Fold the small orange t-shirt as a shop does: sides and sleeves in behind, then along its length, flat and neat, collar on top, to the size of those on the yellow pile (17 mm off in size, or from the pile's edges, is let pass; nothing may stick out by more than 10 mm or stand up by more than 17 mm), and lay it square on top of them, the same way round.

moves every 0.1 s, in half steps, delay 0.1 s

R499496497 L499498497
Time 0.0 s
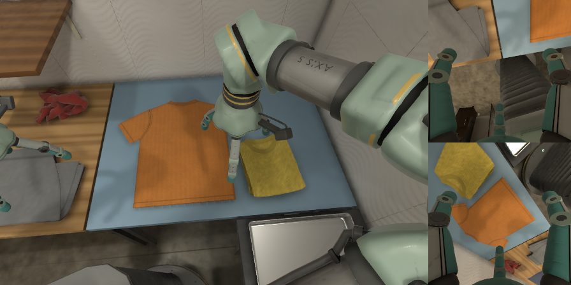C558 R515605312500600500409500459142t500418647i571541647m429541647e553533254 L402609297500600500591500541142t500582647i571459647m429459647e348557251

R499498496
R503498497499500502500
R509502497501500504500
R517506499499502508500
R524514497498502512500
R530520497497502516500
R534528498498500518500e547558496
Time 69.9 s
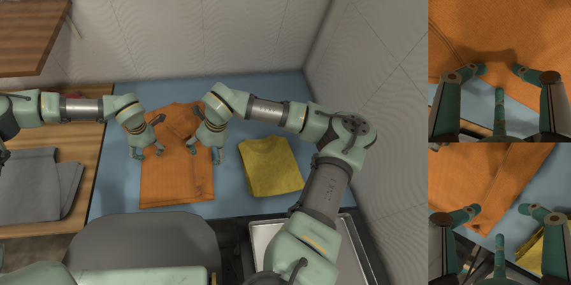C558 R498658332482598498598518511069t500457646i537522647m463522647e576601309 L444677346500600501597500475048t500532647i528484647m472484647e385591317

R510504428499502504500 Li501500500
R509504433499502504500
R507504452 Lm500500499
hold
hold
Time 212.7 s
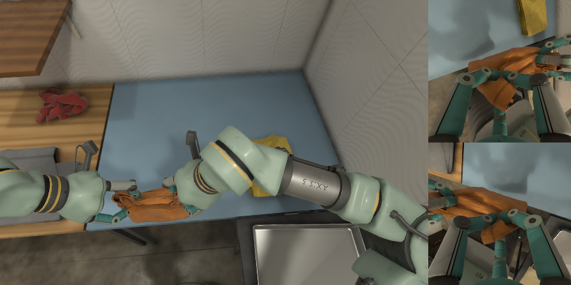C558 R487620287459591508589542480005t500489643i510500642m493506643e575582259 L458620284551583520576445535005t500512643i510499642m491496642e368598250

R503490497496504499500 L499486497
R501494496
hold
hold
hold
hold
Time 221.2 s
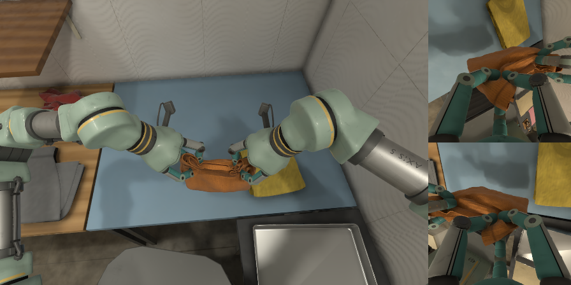C558 R522619304461591511584540463005t500489643i511500642m493506643e591568243 L494619305554584510579446528005t500512643i510499642m491495643e398594304

R542500486497494497500 L539498477498492499500
R544500487497496497500 L540498479498492499500
R546500487497496497500 L542498480498492499500
R546500487499494497500 L542500480498492499500
R547500490499494497500 L542500480496490499500
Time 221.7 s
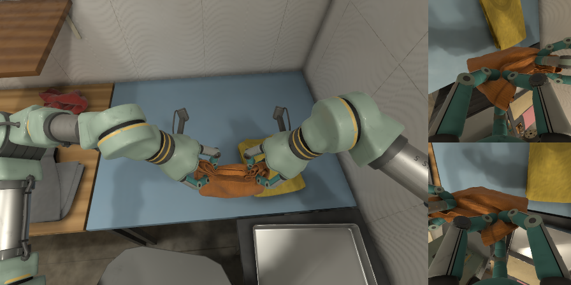C558 R530619301462592508585539465005t500489643i511500642m493506643e595570240 L502619301553584512577446533005t500512643i510499642m491495643e407592306

R547500492499494497500 L542500480496490499500
R547500492497494497500 L543500482496490499500
R546500494497494495500 L543500484498492499500
R546500494 L542500486496492499500
R545500496497496495500 L542500486496492499500
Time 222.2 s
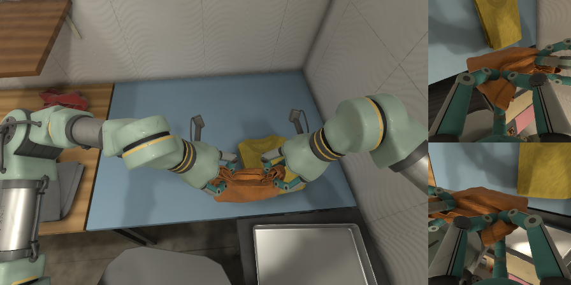C558 R540620300463593505587537469005t500489643i511500642m493506643e598573237 L512620298553584514575446539005t500512643i510499642m492495643e417591306

R547502496497496497500 L543500489496490499500
R549502499497494495500e508514501 L546502487496490499500
R549502499497494495500e508516502 L545502489496490499500
R550502501498494493500 L547502490497490497500
R550504501496496492500 L547504490495490496500
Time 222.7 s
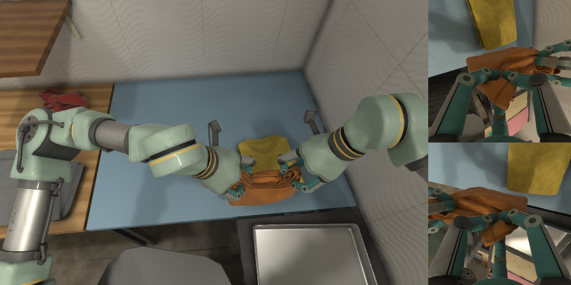C558 R550621300465594502589534471005t500489643i511500642m493506643e600576235 L522621297553584515572447546005t500512643i510499642m492495643e426590305

R550504501496496492500 L547504490495490496500
R550506501496496492500e506514506 L547506492495490496500
R547506502e508516507 L544506493495490494500
R543506503498496493500e506516508 L542508492495490494500
R541508503e503508505 L537508495
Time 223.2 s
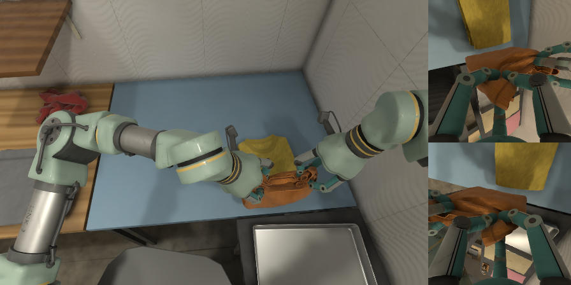C558 R560623300468595498591530473005t500489643i511500642m493506643e602578236 L532623296554583516567447552005t500512643i510499642m492495643e436592305

R535508503 L531508495497494497500
R531510501499498496500 L526508498
R527510502 L521510498
R522514503e506516506 L519514500
R520518504e508522507 L515518500
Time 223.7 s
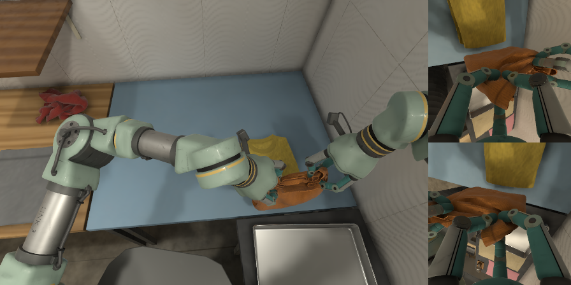C558 R566625301470595497592528474005t500489643i511500642m493506643e602580235 L539626296555582516564446555005t500512643i510499642m492495642e441594304

R516522503e510528507 L513520500
R514524502 L509522499
R512524502 L507524498
R510522501 L504524499
R508522502 L503522499
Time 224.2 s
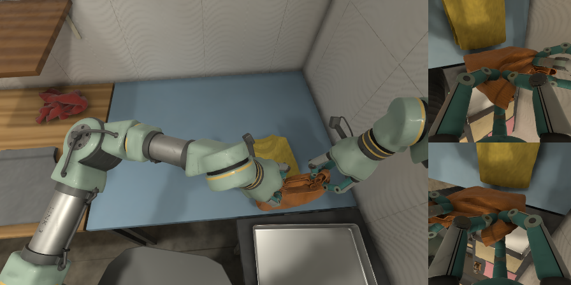C558 R570631302470595496592528474005t500489643i511500642m493506643e604584236 L542631296555582516564446555005t500512643i510499642m492495642e443597304

L501514498
R502508501
hold
hold
R501496498
